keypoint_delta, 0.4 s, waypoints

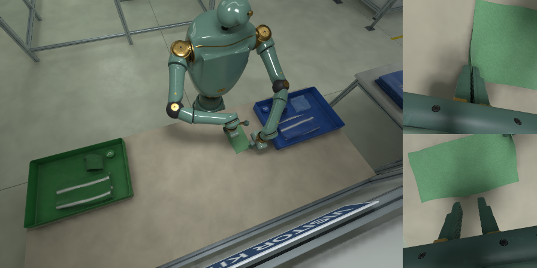R 224 992 515, 19 97 13, 34 6 -94, 26. L 365 1073 466, -22 98 -1, -33 -7 94, 2. Base. Camera 1094, 4 89 46, 100 -4 0

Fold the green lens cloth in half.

R500500499498500505501501497 L500500500498500505501500496 B500500500
